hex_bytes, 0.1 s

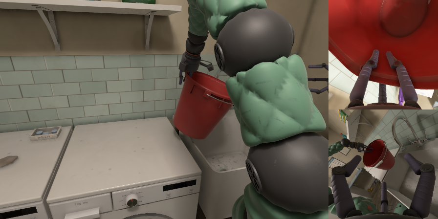R 640 177 805, -89 7 45, 46 23 86, 102. L 103 220 856, -12 91 39, 33 41 -85, 26. Camera 1393, 1 39 92, 100 -2 0

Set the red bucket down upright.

8008008008008008000016F78278537C986275EFFF
